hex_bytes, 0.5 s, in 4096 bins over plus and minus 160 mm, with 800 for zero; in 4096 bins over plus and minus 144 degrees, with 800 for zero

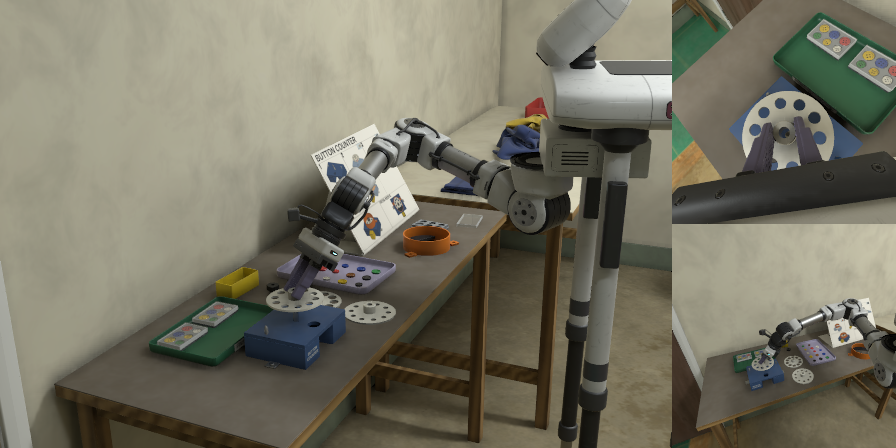R -102 657 1508, -53 80 -28, -47 0 88, 26. Base. Camera 781, -1 32 95, 100 3 0

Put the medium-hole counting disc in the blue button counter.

79F81587E7F77FF80CFFF800800800
